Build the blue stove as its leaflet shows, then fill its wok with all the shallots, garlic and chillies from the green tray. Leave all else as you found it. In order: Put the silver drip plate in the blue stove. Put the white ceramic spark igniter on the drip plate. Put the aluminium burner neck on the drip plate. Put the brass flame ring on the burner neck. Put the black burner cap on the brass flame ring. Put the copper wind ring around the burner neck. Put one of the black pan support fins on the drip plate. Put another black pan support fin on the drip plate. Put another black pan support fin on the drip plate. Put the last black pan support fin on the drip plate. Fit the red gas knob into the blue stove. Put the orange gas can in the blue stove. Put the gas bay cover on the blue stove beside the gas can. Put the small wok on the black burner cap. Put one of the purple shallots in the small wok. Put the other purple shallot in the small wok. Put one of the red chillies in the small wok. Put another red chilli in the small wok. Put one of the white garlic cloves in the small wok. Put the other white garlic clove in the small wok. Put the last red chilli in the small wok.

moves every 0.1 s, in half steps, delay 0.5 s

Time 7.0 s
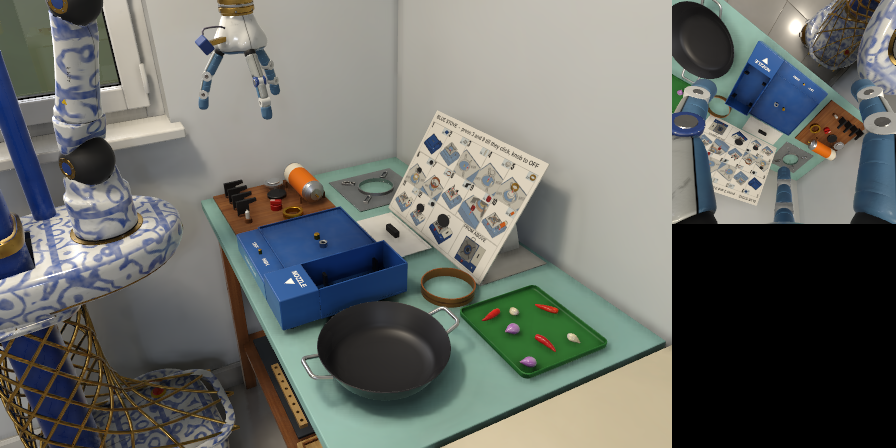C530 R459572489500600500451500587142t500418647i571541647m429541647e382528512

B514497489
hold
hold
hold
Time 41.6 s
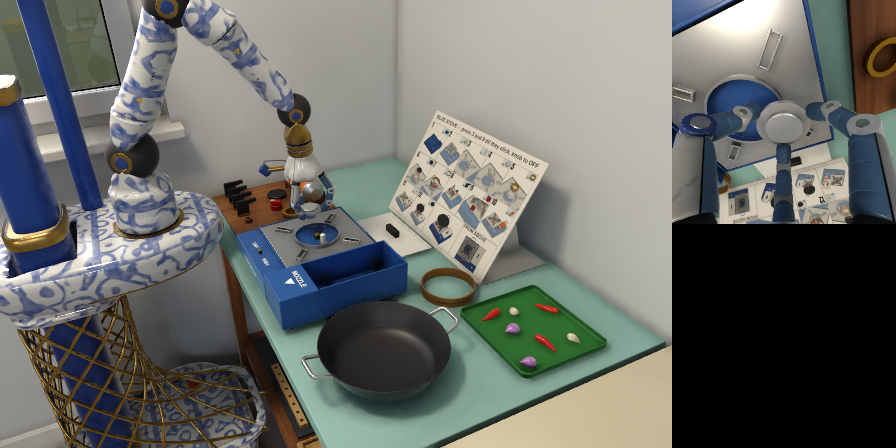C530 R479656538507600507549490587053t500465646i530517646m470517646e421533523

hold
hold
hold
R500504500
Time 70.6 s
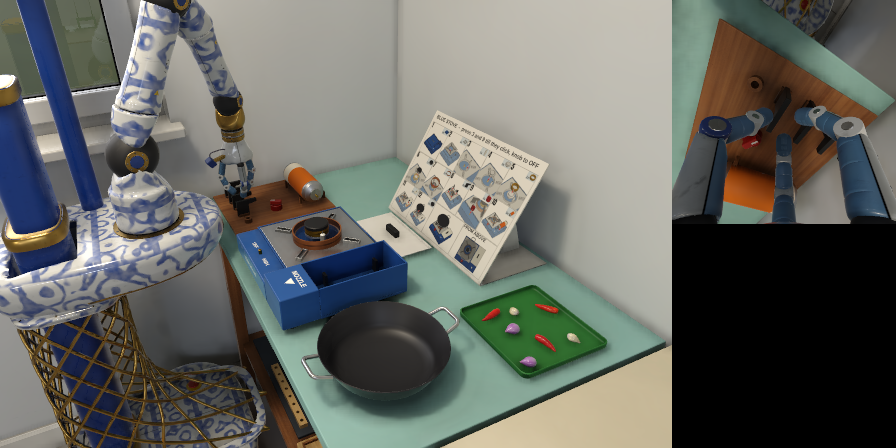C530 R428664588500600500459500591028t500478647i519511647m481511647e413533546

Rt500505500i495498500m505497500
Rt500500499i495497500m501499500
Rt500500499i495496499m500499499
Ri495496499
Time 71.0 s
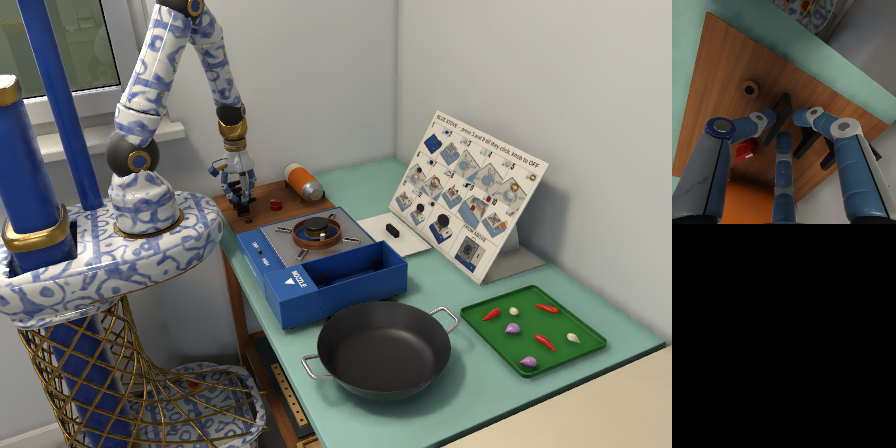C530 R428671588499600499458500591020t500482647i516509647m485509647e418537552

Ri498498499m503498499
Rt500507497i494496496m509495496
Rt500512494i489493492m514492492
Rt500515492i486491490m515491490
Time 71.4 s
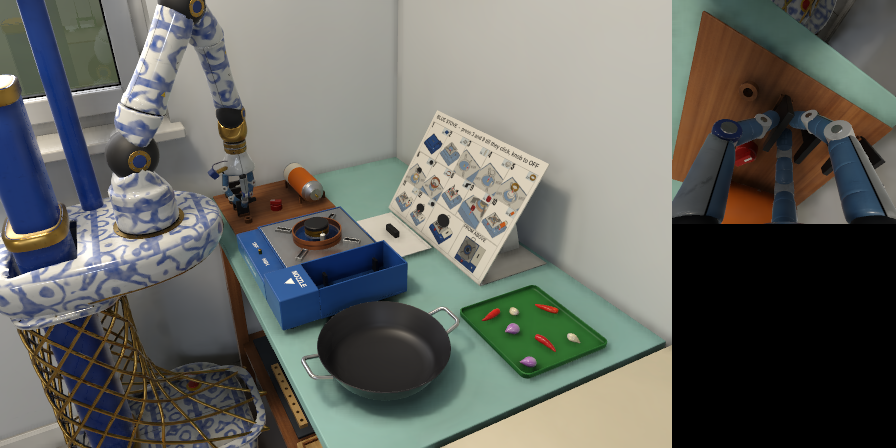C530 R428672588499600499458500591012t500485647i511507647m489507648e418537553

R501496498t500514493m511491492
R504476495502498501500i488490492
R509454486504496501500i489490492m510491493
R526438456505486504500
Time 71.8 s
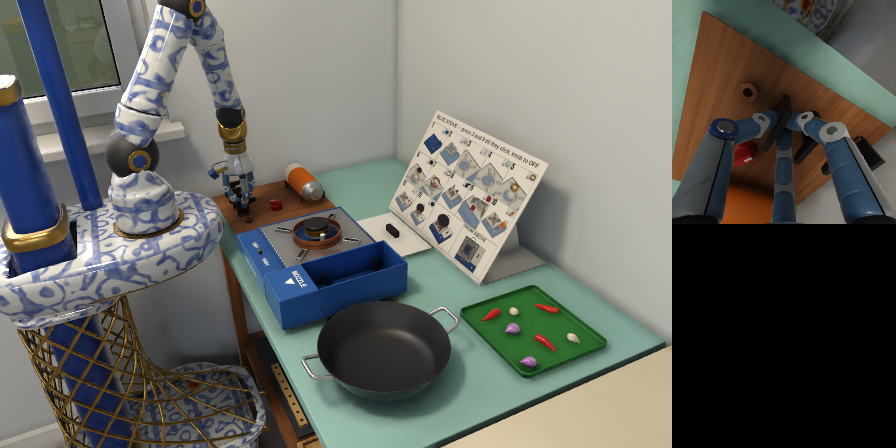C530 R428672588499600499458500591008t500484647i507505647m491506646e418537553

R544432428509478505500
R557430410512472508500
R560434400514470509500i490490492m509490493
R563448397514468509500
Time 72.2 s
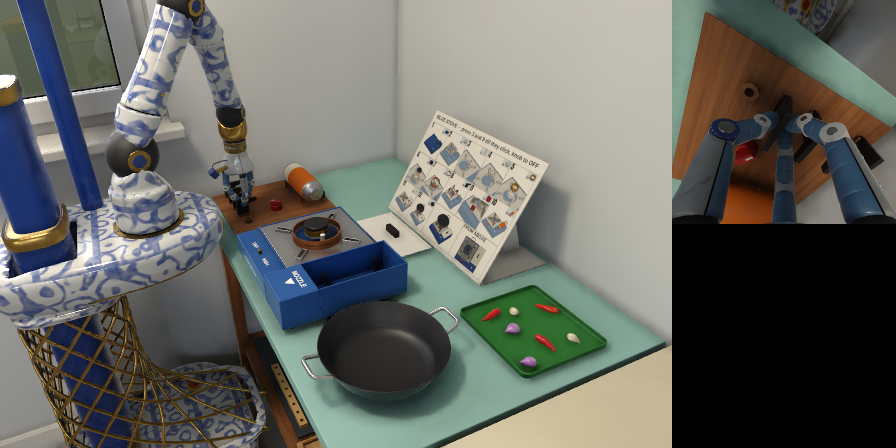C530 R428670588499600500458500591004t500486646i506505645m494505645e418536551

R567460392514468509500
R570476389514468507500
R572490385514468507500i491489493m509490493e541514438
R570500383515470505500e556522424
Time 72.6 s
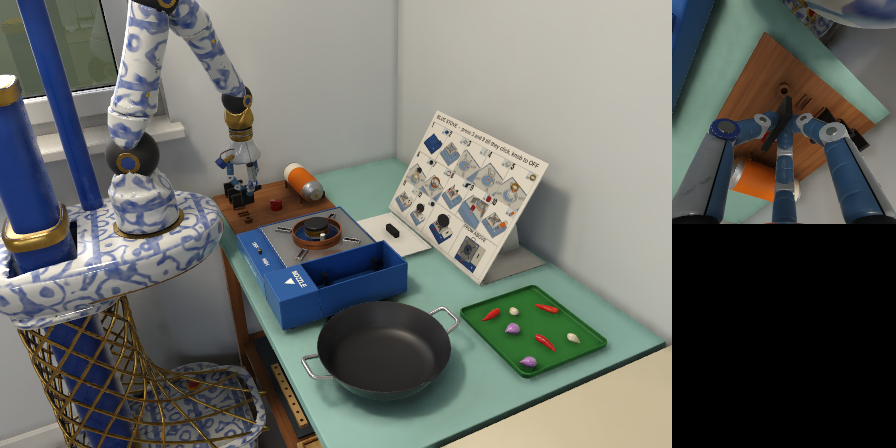C530 R436657575496600506446493584004t500486646i506505645m494505645e409529532

R572504383515470505500e558530418
R572508383516470503500e559540415
R572514385514470503500e558550412
R568516390515472501500i492489493m508490494e554554417
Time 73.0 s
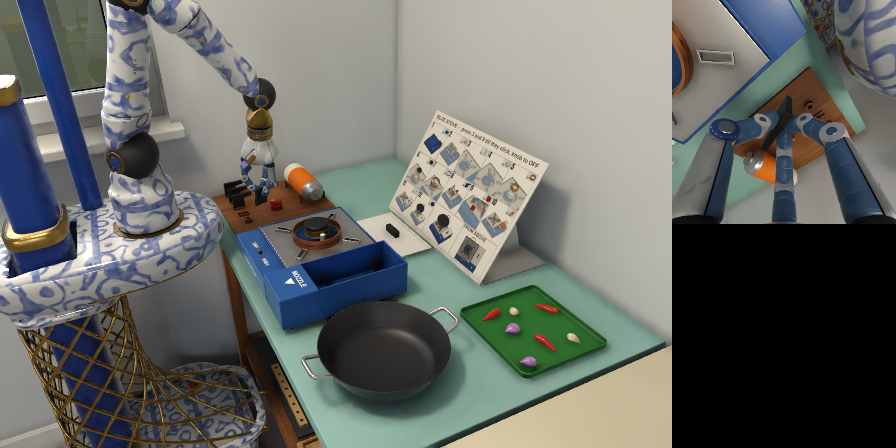C530 R449648553488598515429481568004t500486646i506504645m494504645e405527522

R559518402515476501500e547560419
R541524432510484501500e533554429
R524526462504490501500e520542448
R510518484t500514493i487492491m513492491e510524472
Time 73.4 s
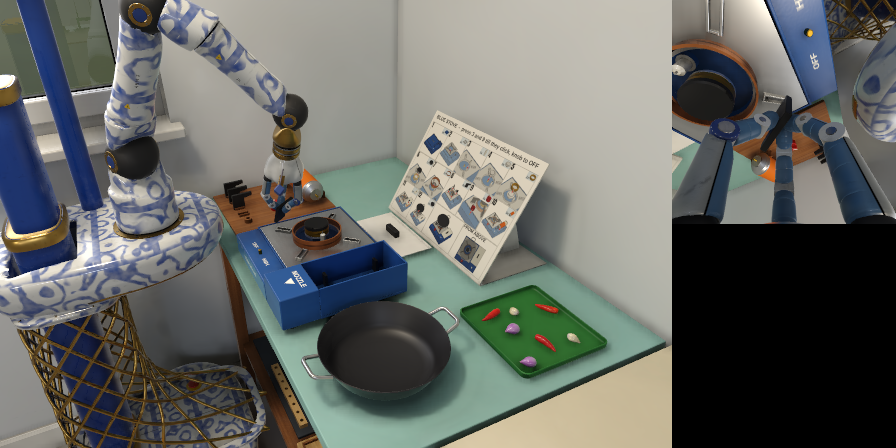C530 R464648529480595523417471548004t500485646i506504645m494504645e416534505

Re503506492
hold
hold
R500500500499500497500
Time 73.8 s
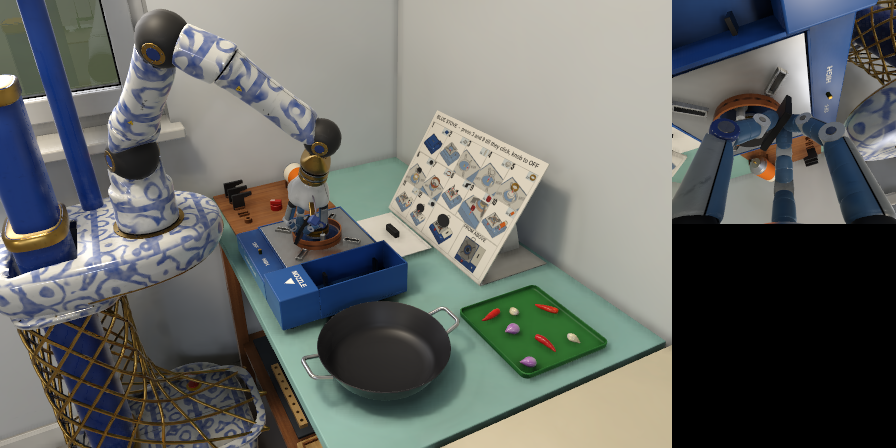C530 R475652509475592529411466530004t500485647i506504645m494504645e426545488

R498502499494500492500e486494497
R496506499492500487500
R498508499e487494495
R500510500497500497500e498502493
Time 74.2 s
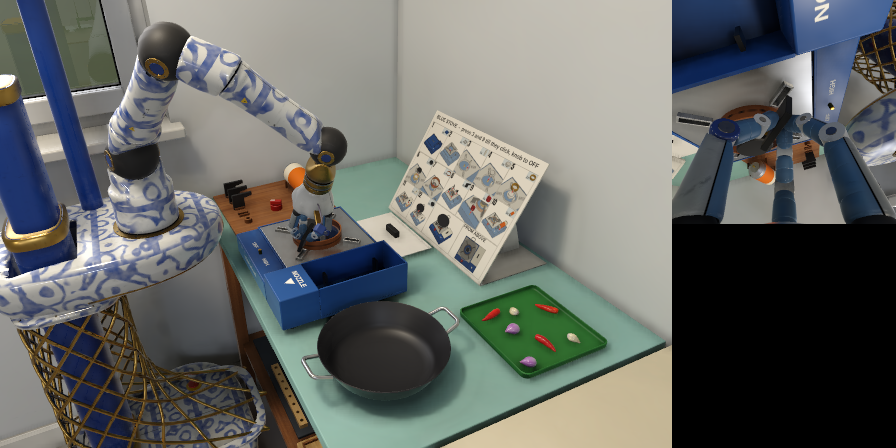C530 R476654507474592529410466528004t500485647i506504645m494504645e427548485

R501508496
R500504494
R499502491
R501502492
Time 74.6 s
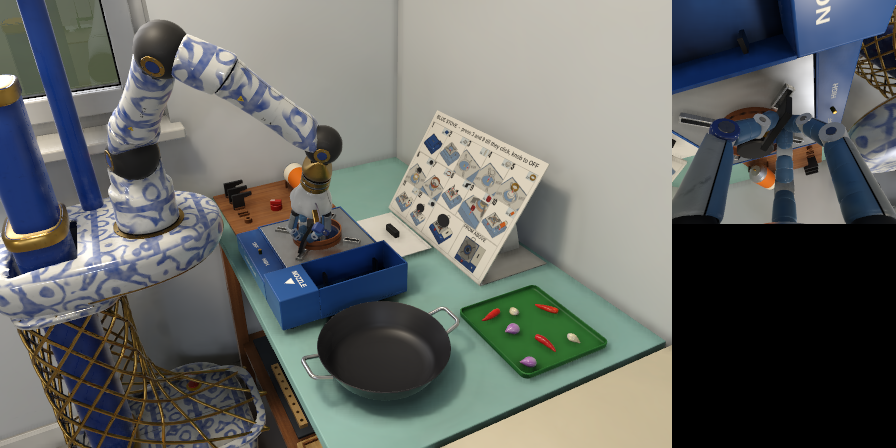C530 R476655507479594526409471530004t500485646i506504645m494504645e425547485

R497502497496502494500
R495502502489502488500
R491502507482502483500
R490504509481502483500
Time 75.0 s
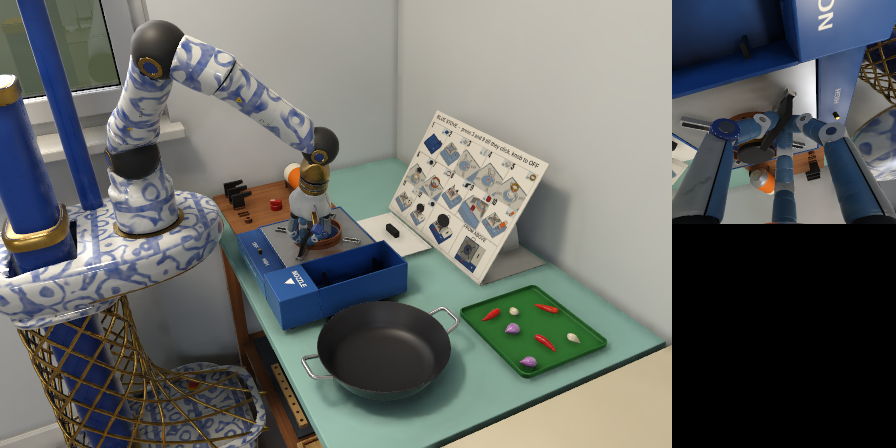C530 R476656507480595524408473530003t500485646i505504645m494504645e425547484

R490504509482504483500
R490504509482502483500
R492508510482502485500
R492510512484500486500
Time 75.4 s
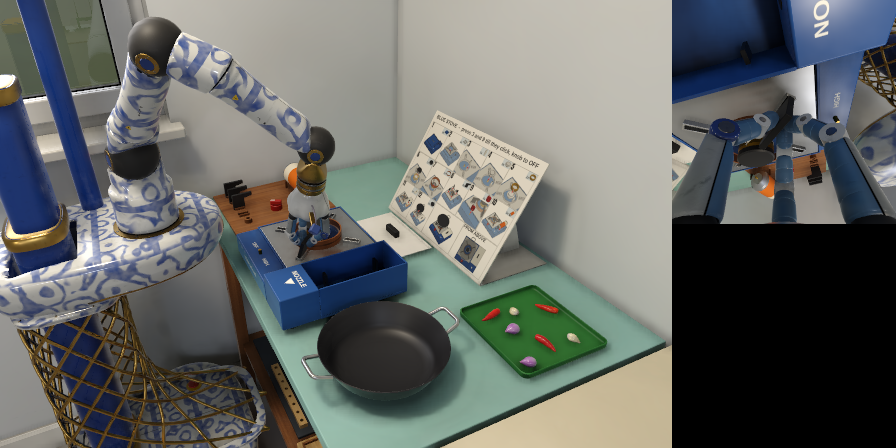C530 R476657506484596521408478532003t500485646i505505645m494504645e423545485

R494510513486500487500
R494510511489500490500m512492492
R497508508494500494500
hold
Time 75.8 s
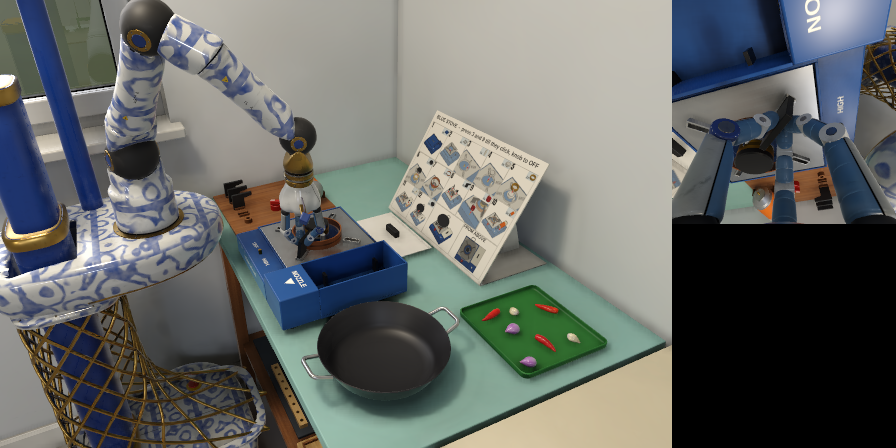C530 R474657507496600508407494535003t500486646i505505645m494504645e419538494

hold
R502494501504500506500
R505484498507500509500
R508486494514498515500t500513494
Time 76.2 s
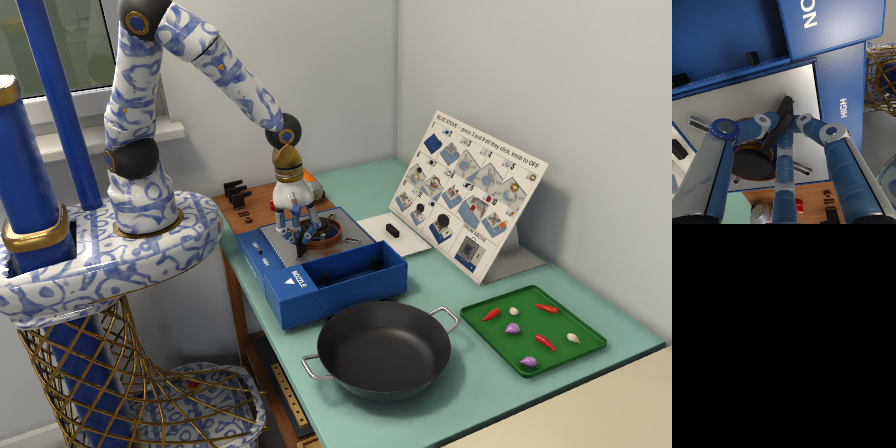C530 R473658509506600497407506536003t500486646i505505645m495505645e416534502

R509490493523498521500
R511494491528498524500
R511496491528498524500
R511496493524496523500
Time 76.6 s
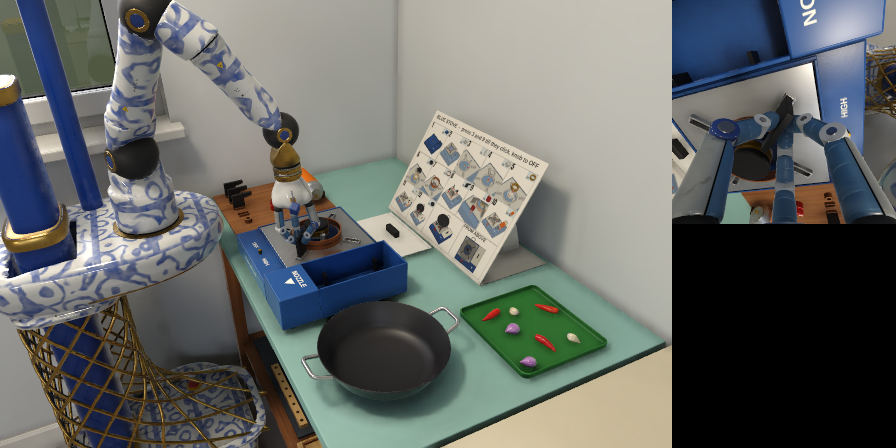C530 R473657509506600497407507536003t500486646i505505645m495505645e416534503

R511498493521498520500
R506498496513500513500
hold
R500500500
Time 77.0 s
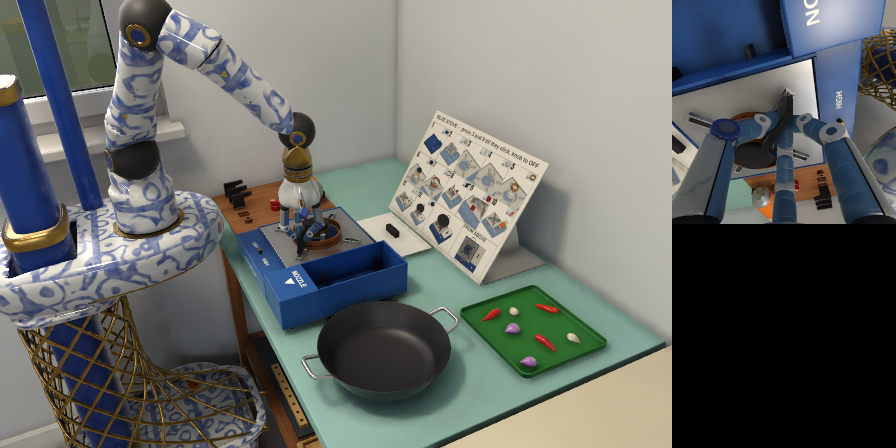C530 R475655508491599513407486534003t500486646i505505645m495505645e420541490

hold
hold
R501502498503500499500
R501504496503500497500e494508481
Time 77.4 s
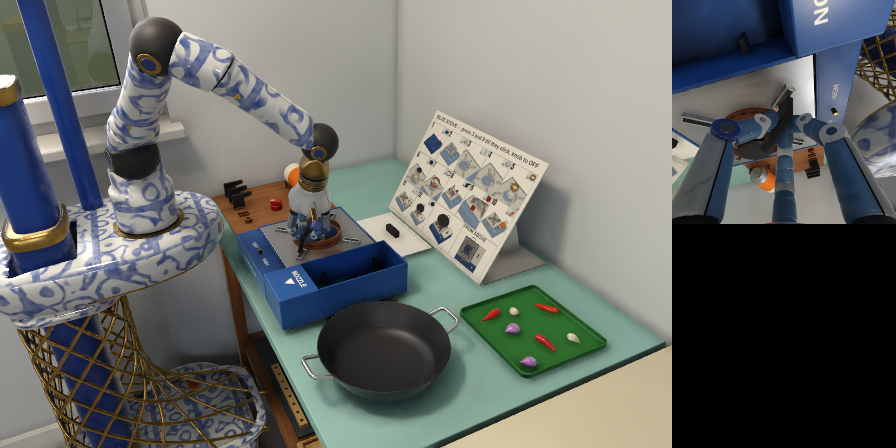C530 R476654507479595525409472530003t500486646i505505645m495505645e424547485

R501508496503500497500e495512479
R500510500e498512482
R500508500
R499504496
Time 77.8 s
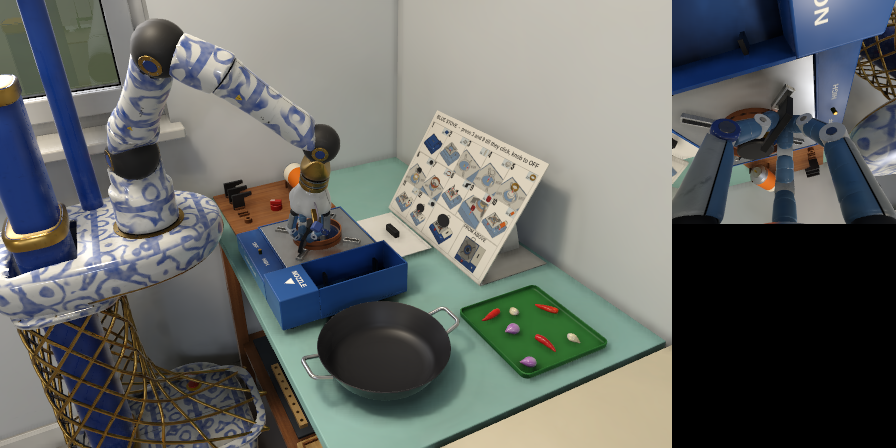C530 R476655507479594525409472530003t500486646i505505645m495505645e424547484

R501502492
R501502490
R499502496495500496500
R496502501489502490500
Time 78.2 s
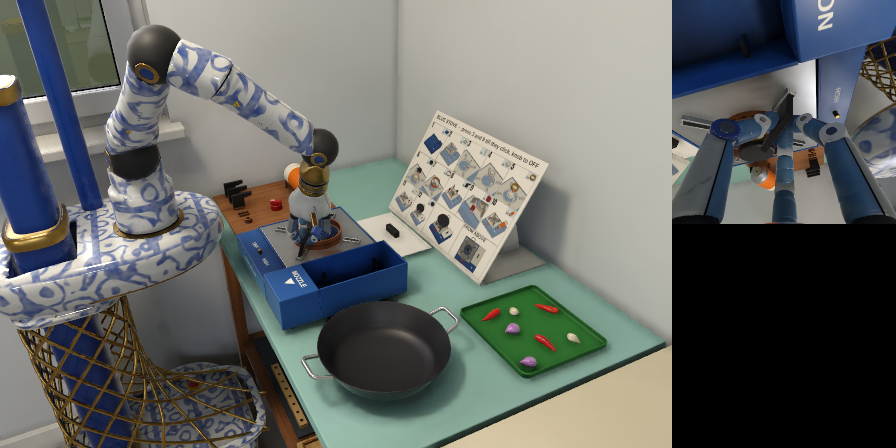C530 R476656507480594527409472530003t500486646i505505645m495505645e424549481

R491502507484502484500
R490502509482502483500
R490502509481502483500
R490504509482502483500
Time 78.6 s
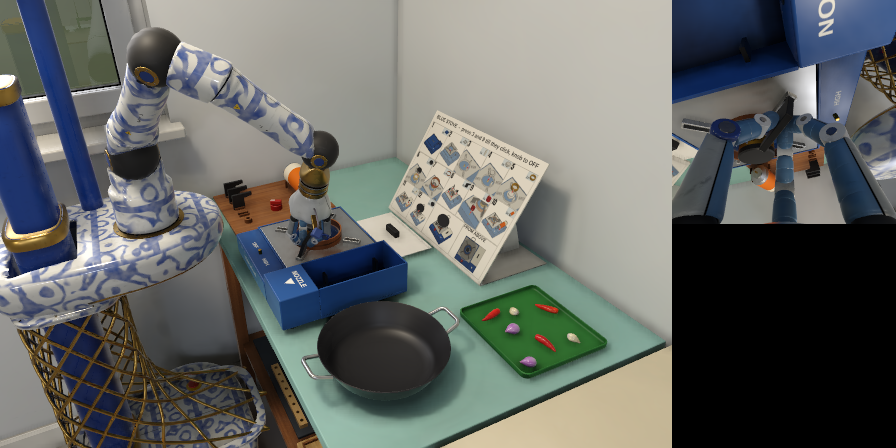C530 R476657506480594527409473530003t500486647i505505645m494504645e424550480

R490506509482502483500
R490506509484502484500
R492508512484500486500
R494508511489500490500
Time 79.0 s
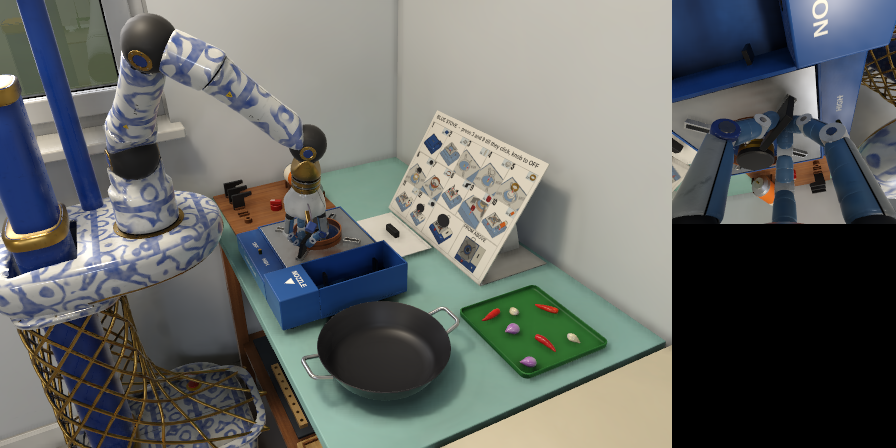C530 R475657506490598517407484533003t500486646i505505645m494504645e420544486

R497508508
R499508502498500499500
hold
R499506502
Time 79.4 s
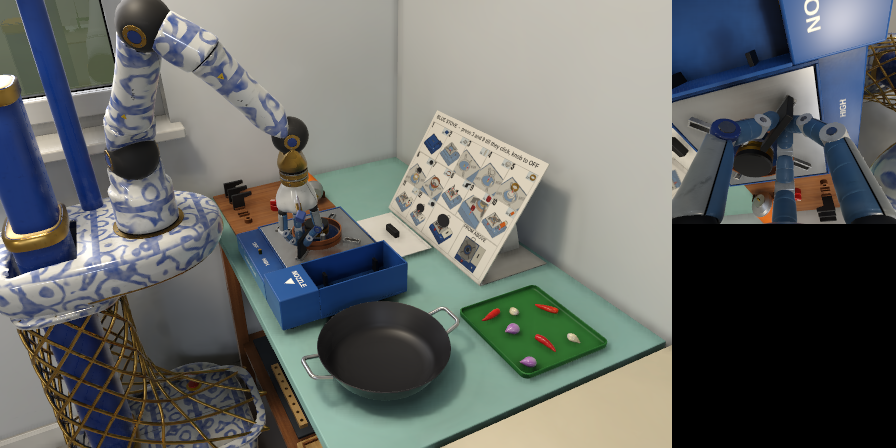C530 R474658508502600505407500535003t500486646i505505645m495505645e416537495

R500502500501500503500
R503490499504500506500
R505484498511498512500
R508488496517496519500
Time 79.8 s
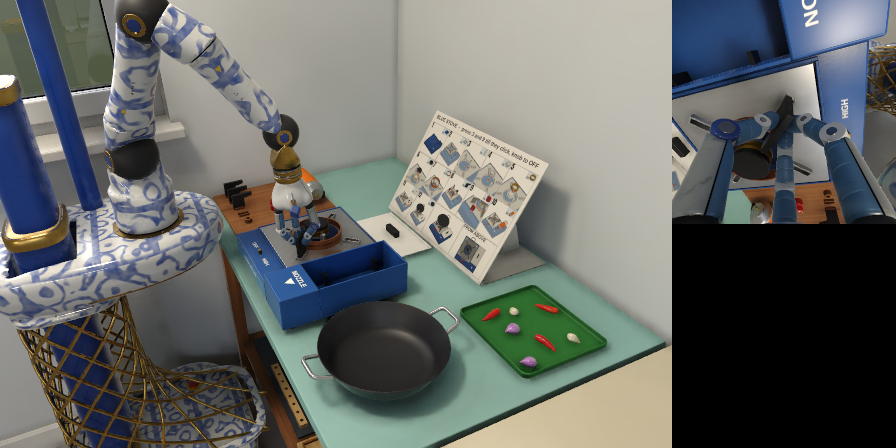C530 R473658509507600499407507535003t500486646i505505645m495505645e415535500

R510496495523496525500
R513500494525496526500
R512500496525496526500
R510500495522496522500
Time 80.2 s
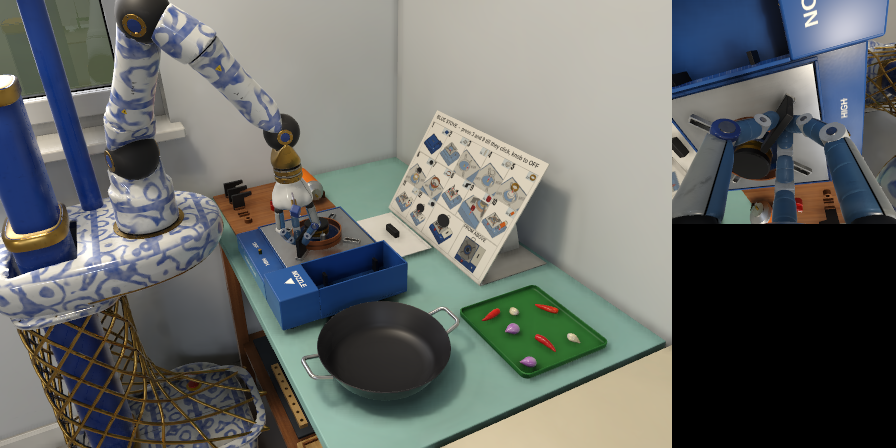C530 R473657509506600500407505535003t500486647i505505645m495505645e415535499

R508500496517498519500
hold
hold
hold
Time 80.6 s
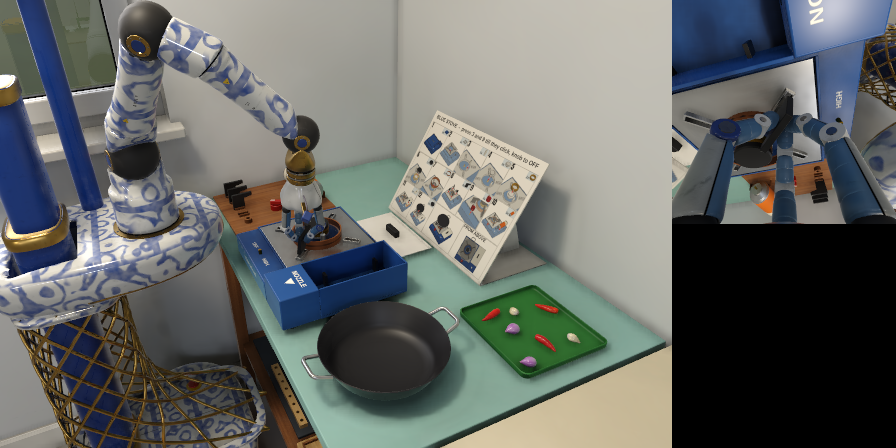C530 R475656508490598514406486532003t500486647i505505645m495505645e420542489

hold
hold
R500500500501502498500
R500500500500504494500
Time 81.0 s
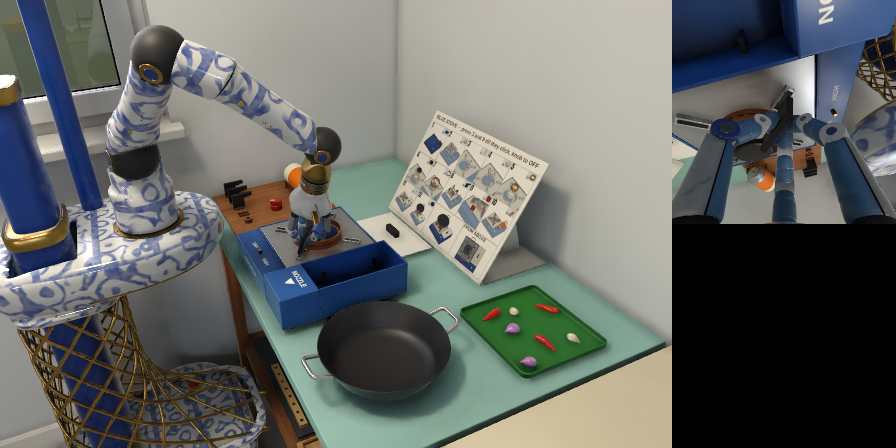C530 R476656508477594526409470528003t500486647i505505645m495505645e425549482

R500504500
R498508499
R499508497
R500504494
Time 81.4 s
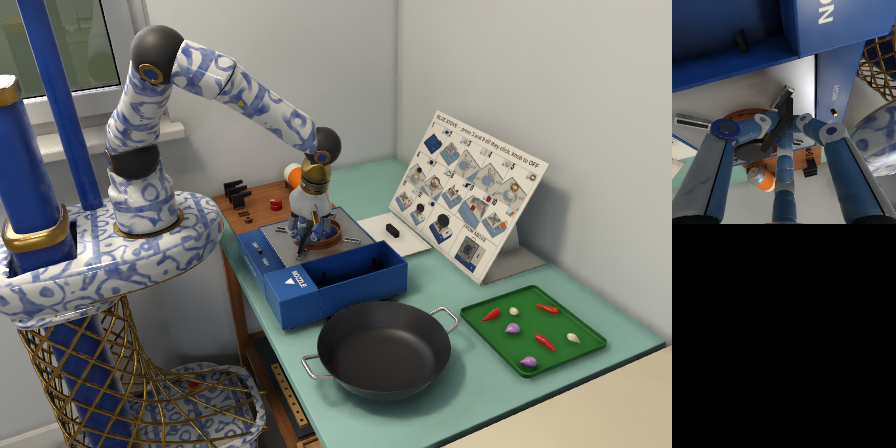C530 R476656508478594526409471528003t500486647i505505645m495505645e425549482

R501502492
R503500492
R499500496496502494500
R496502501489502490500
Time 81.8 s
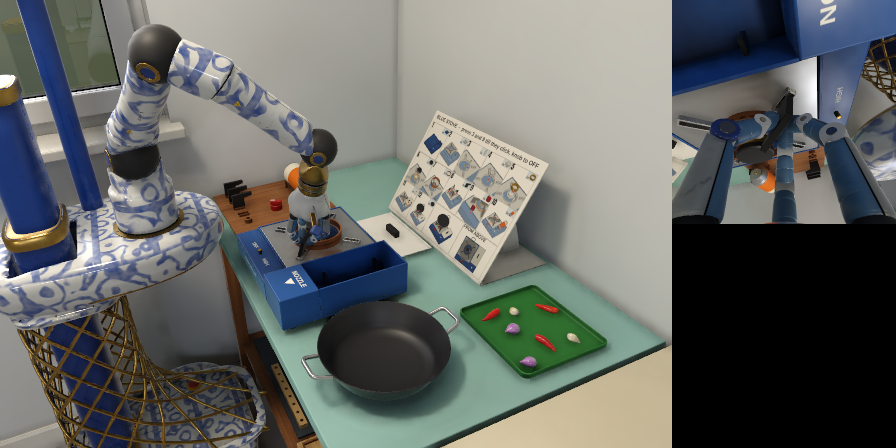C530 R476657508481595526408473530003t500486647i505505645m495505645e424549482

R492502506482502485500
R491502507481502483500
R490502509481502481500
R490504509481502483500
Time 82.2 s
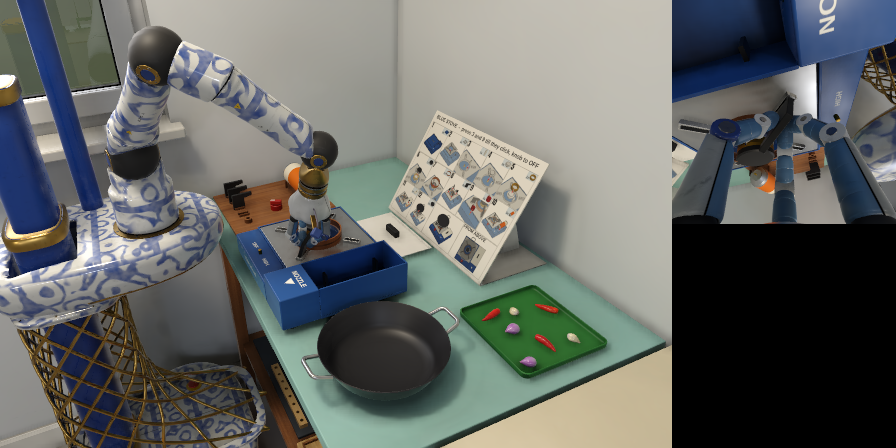C530 R476658506481595526408473530003t500486647i505505645m494504645e424549481

R492504510481502483500
R492504510482502483500
R491504507484500486500
R494502506489500490500
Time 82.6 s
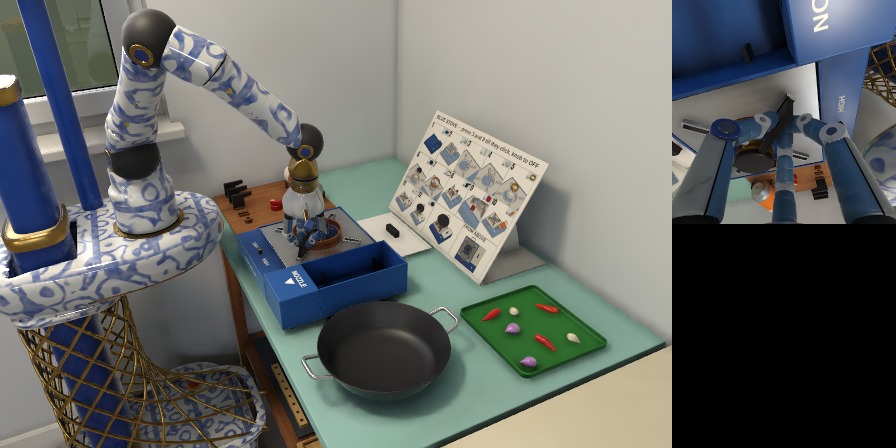C530 R475658507492599514407487534003t500486647i505505645m494504645e421543487

hold
R500500500
hold
R500500500t500512494i488492492m511492492
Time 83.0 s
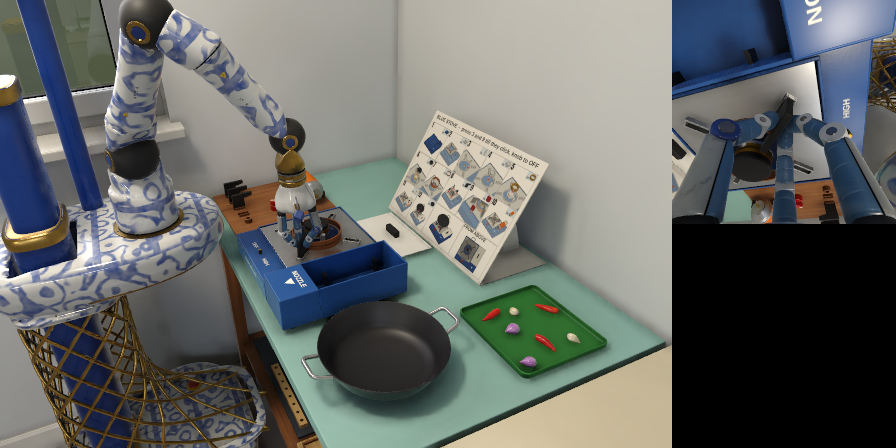C530 R474659509504600501407503536003t500486647i505505645m494504645e418537497

Rt500505498i495496497m505497497
R500498500t500499500i501500500m499500500
Rt500499500m499501500
Rt500499500i501501500m499501500
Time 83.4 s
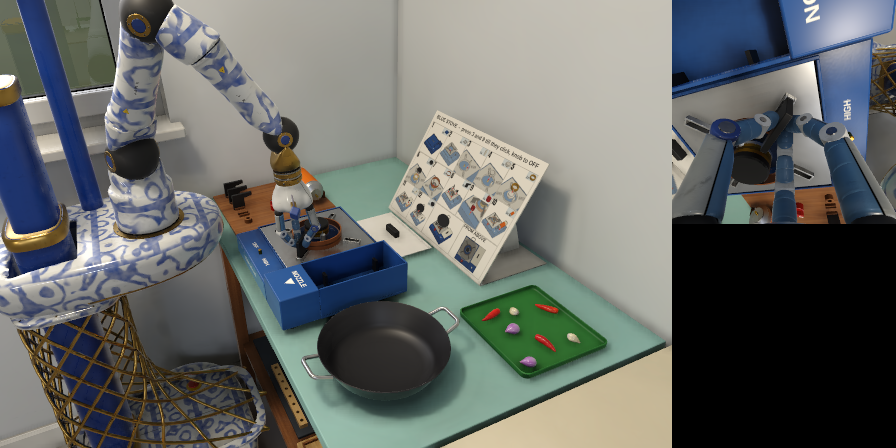C530 R473660509507600498407508536003t500486647i505505645m495504645e417535501

Rt500499500i502501500m499501500
Rt500497500i503502500m497502500
R496484505t500492499i510505500m491505500
R492462510500502500500t500495499i510504501m490504501
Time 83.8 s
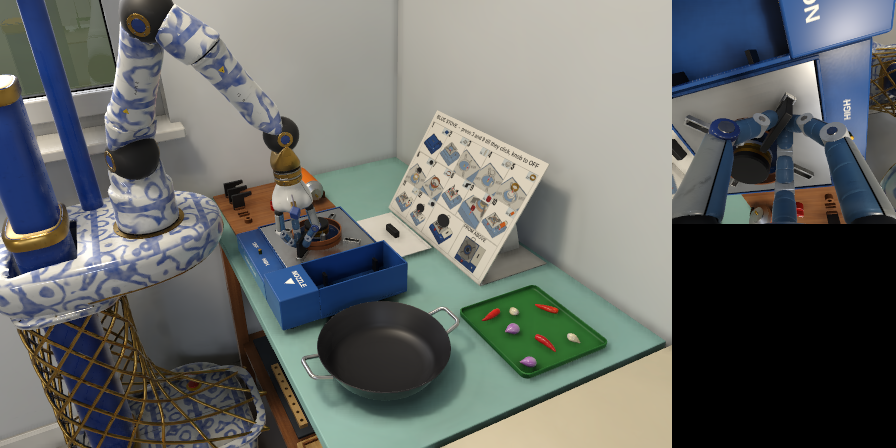C530 R473660509507600498407507536006t500484647i507505646m493505645e417535501

R474462540501510503500t500498499i508503501m492503501
R454480579501520503500t500501500
R440494606501526503500
R433498614503528503500
R430500616503528503500m499500500
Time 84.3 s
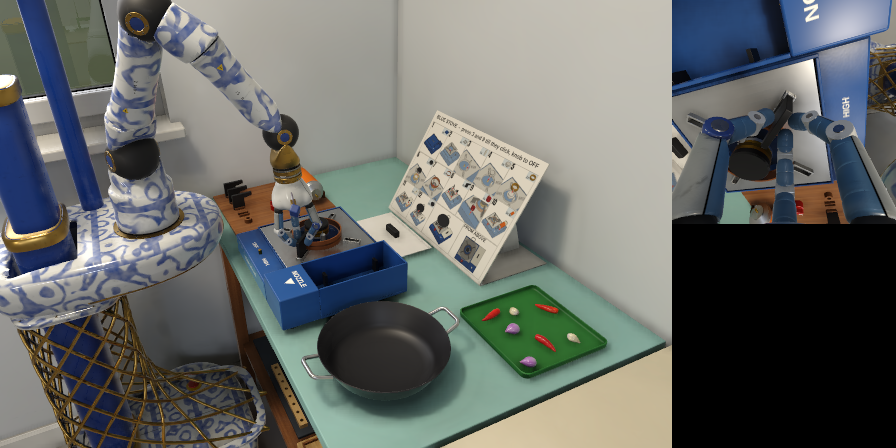C530 R473657510507600498407508536019t500478647i513509645m488509645e416535501

R432502616503530503500
R433502619503530503500
R433500619505530504500
R432504618505528504500
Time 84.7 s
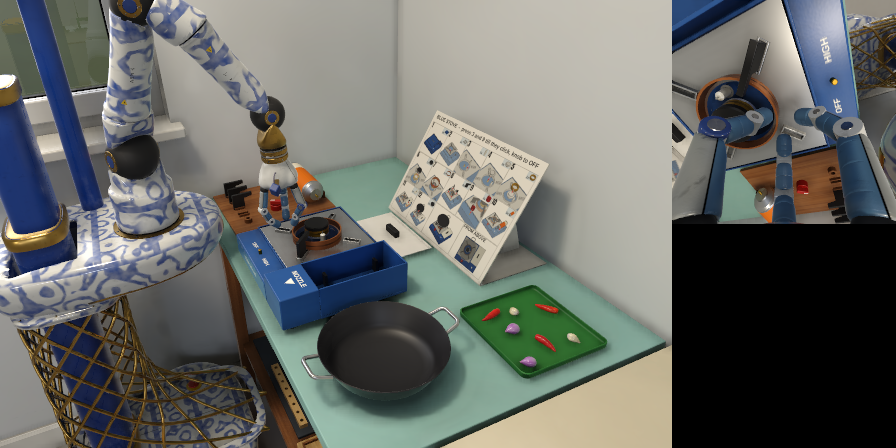C530 R463653527506600497413507549027t500478646i518511646m482511646e409530512

R432510616504528506500
R433520619502530505500
R434528617503530503500
R436534611503528503500
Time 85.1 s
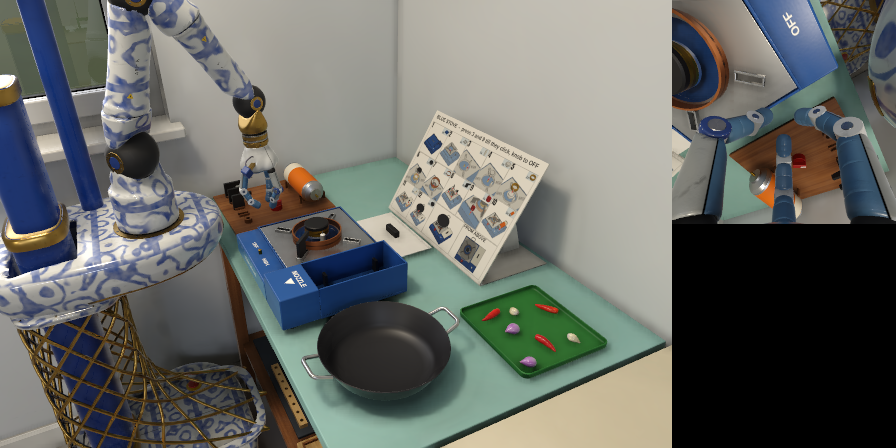C530 R449653552504600497425505566027t500478647i518511646m481511646e404527523

R441536604505526504500
R452530583503522503500
R467522558503516503500
R480512533
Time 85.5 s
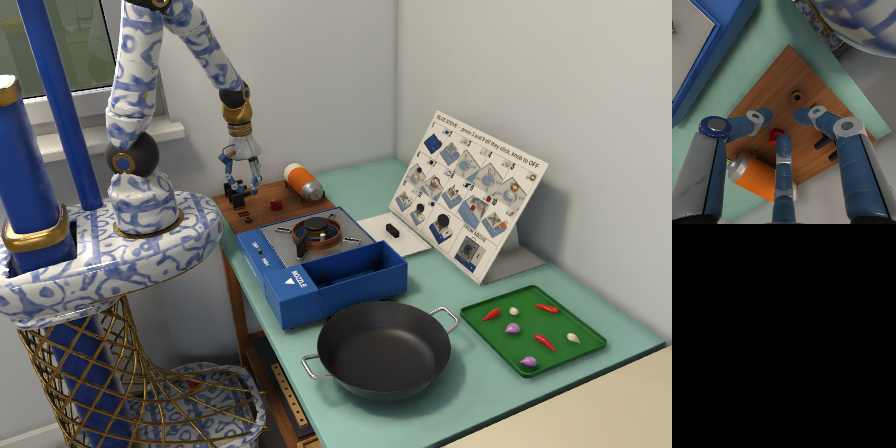C530 R435656576502600498441503580028t500478647i518511646m481511646e409529531

R494506513502502501500
hold
R500500500
hold
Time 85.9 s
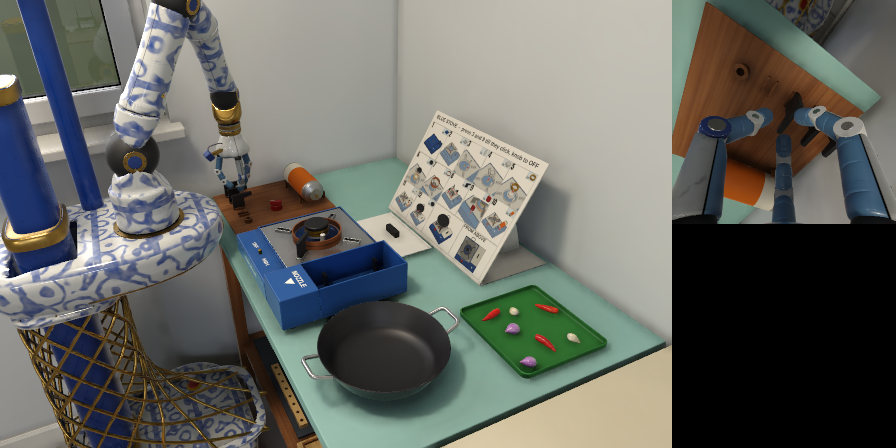C530 R424662596500600499455501589028t500478647i518511646m481511646e418534546

R502512501
R504532501502502501500t500501500i499500500
R504542501t500505500i496498500m504498500
R500538500501502498500
R498524499t500505500i496498500
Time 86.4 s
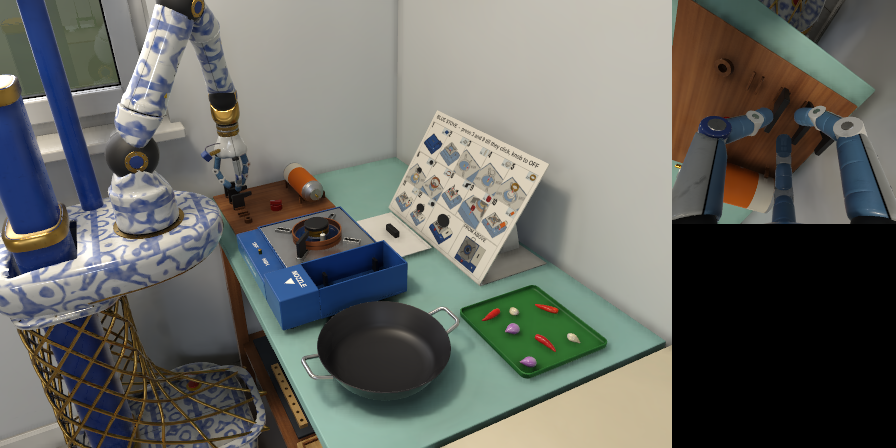C530 R423663598500600500457500590028t500478647i518511646m481511646e419536549

R500510500t500505500i496497500m504498500
Rt500505500i496497500m504498500
Rt500505500i496497500
Rt500499500i500500499m504498500
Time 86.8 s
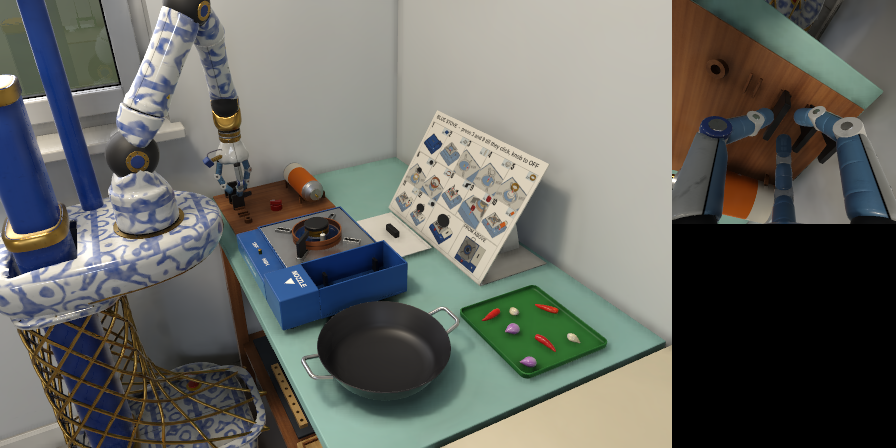C530 R423669599499600500458499591025t500480647i517510646m482510646e422539553

Rt500499499i501500499m504497500
Rm504497500
Rm505497500
Rt500502499i499499500m502498499
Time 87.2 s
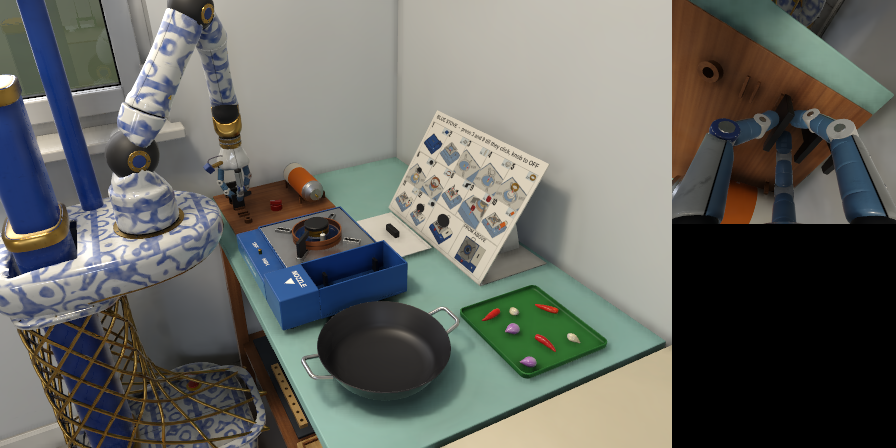C530 R423672599500600500459500591014t500486647i513508647m486508646e422540556

Rt500508497i493496497m507495495
Rt500512494i487493493m512492491
R501482496500502500500t500514493i486492491m513491490
R506458489498504499500i490492493m511490492
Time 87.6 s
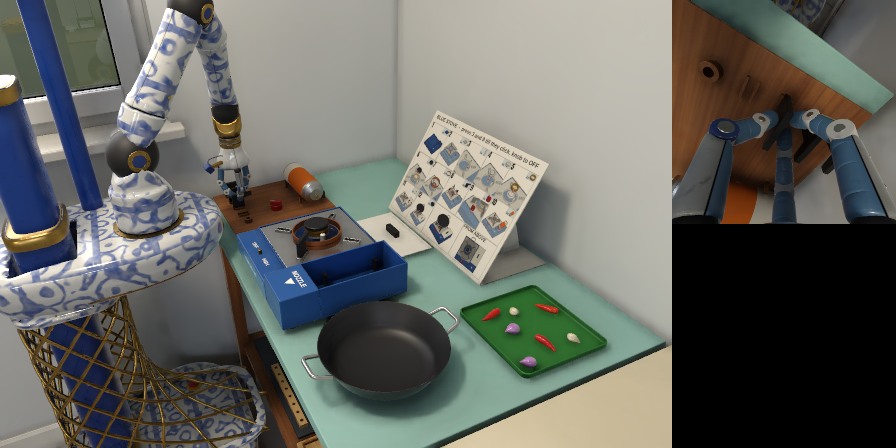C530 R423672599500600500458500591012t500484647i513507646m490506647e422540556

R524438466492516499500t500513494i492493495m510490493
R544430439486530497500
R562434418480540495500i492493495m509489493
R569442403479544495500
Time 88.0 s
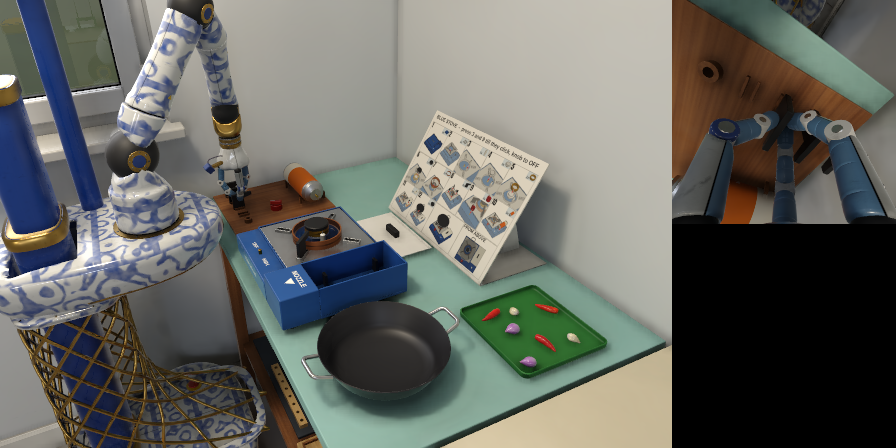C530 R423672599500600500458500591006t500486646i508506644m494506645e422540556

R574460396477546492500
R578480391478546490500i493492495
R580494390477544488500
R580498390477544486500t500514493m508488493
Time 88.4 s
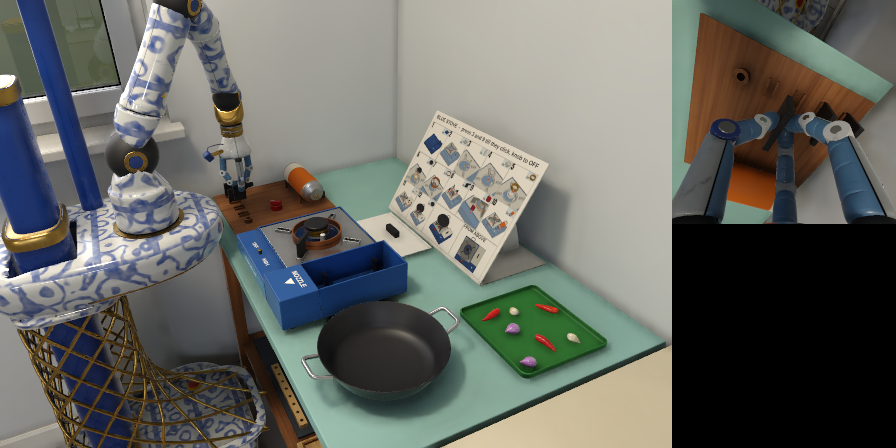C530 R428661592501600496469505595004t500486646i507505644m495505645e417534546

R577498393479542486500
R571500400479538486500e534510486
R554508423482528490500
R533516454490518492500i494492495m507488493
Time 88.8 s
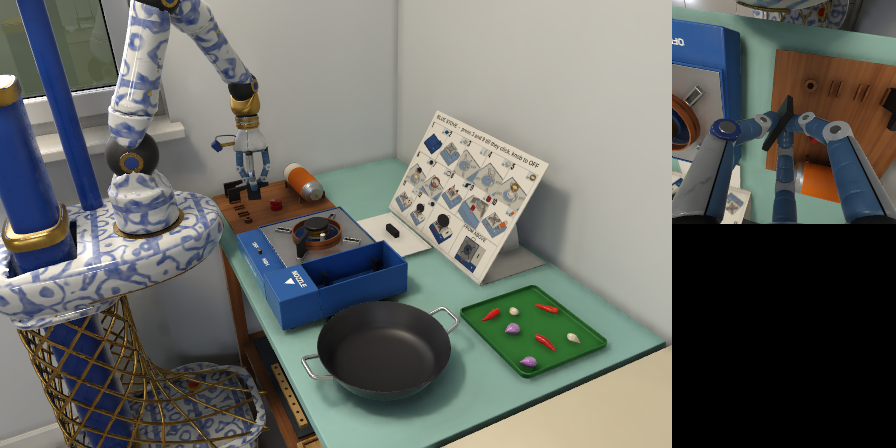C530 R443652570502598481501519598004t500486646i507505644m495505645e411530537

R515514482495508496500
hold
hold
R500500500i495492495m506487493
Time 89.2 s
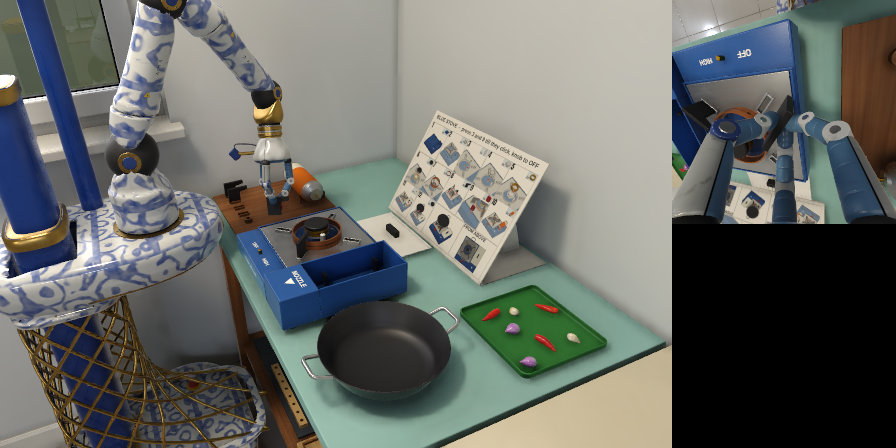C530 R458652548502594466531531590004t500486646i507505644m495505645e416532535

hold
R503502499496502501500t500513493i490494493m512492491
R504506499490504503500
R504510499492504506500
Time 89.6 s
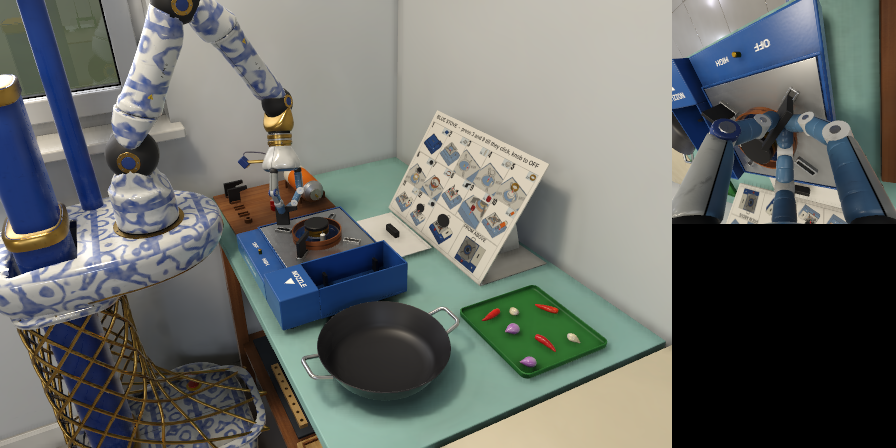C530 R463655541502592462539534585004t500486647i507505644m495505645e421533534

R502512501
R498510499
R497506503
R496502505
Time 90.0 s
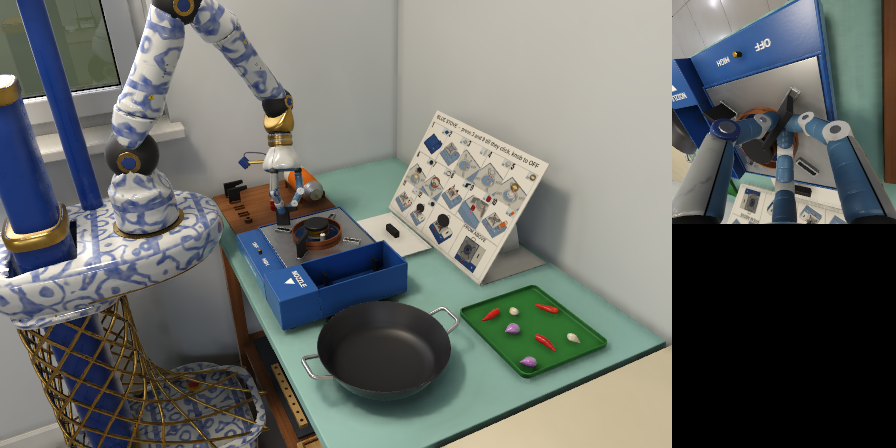C530 R463655541501592460540536584004t500486646i507505644m495505645e421534535

R495500507
R494500504504500499500m511490492
R496500501511498499500
R498500493520498503500
